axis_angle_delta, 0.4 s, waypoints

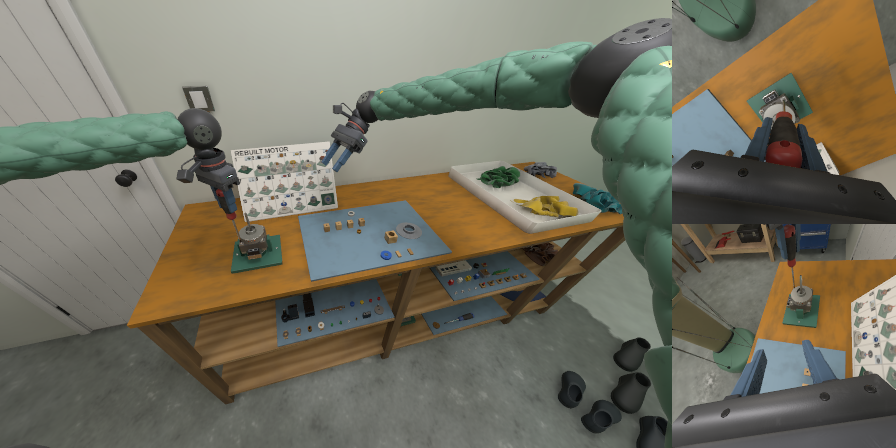R 819 75 1161, -46 55 -70, 77 64 0, 50. L 660 360 1097, 0 0 -100, 44 90 0, 33. Camera 150 10 1461, 78 6 -63, 7 -100 0

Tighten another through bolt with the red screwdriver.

right position: 0.0 0.0 0.0; rotation: 0.20 -0.29 -0.94 0.1
left position: 0.0 0.0 0.5; rotation: -0.01 -0.01 1.00 14.6; gripper: 1.8
